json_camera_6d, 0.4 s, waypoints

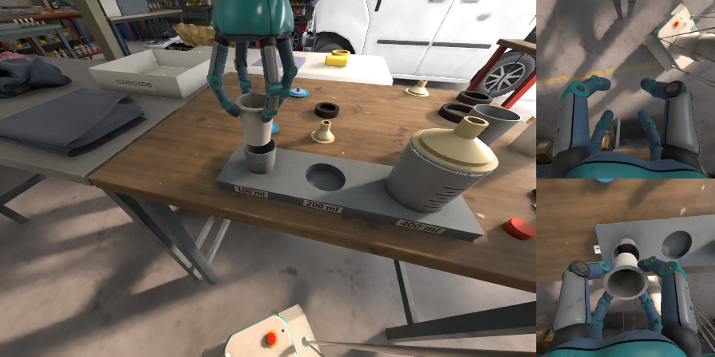R -17 -106 252, -1 70 72, 44 65 -62, 47, tips 0 -30 122, 30 0 122, 0 31 123, -30 0 122. L -453 -6 49, 0 69 72, 93 -26 25, 58, tips 0 35 123, 35 0 123, 0 -36 123, -36 0 123. Base. Head -21 46. Camera 249, 0 -69 -72
{"right": {"position": [-0.017, -0.106, 0.252], "rotation": [0.899, -0.310, 0.309, 0.438, 0.648, -0.623], "gripper": 0.047, "thumb": [0.000, -0.030, 0.122], "index": [0.030, 0.000, 0.122], "middle": [0.000, 0.031, 0.123], "ring": [-0.030, 0.000, 0.122]}, "left": {"position": [-0.453, -0.006, 0.049], "rotation": [-0.358, -0.672, 0.649, 0.934, -0.260, 0.247], "gripper": 0.058, "thumb": [0.000, 0.035, 0.123], "index": [0.035, 0.000, 0.123], "middle": [0.000, -0.036, 0.123], "ring": [-0.036, 0.000, 0.123]}, "base": [0.000, 0.000, 0.000], "head": [-0.367, 0.804]}

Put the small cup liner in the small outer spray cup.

{"right": {"position": [-0.014, -0.105, 0.257], "rotation": [0.899, -0.309, 0.310, 0.438, 0.649, -0.623], "gripper": 0.032, "thumb": [0.000, -0.027, 0.121], "index": [0.026, 0.000, 0.121], "middle": [0.000, 0.025, 0.121], "ring": [-0.026, 0.000, 0.121]}, "left": {"position": [-0.453, -0.006, 0.049], "rotation": [-0.358, -0.671, 0.649, 0.934, -0.260, 0.247], "gripper": 0.058, "thumb": [0.000, 0.035, 0.124], "index": [0.035, 0.000, 0.123], "middle": [0.000, -0.035, 0.123], "ring": [-0.036, 0.000, 0.124]}, "base": [0.000, 0.000, 0.000], "head": [-0.367, 0.803]}
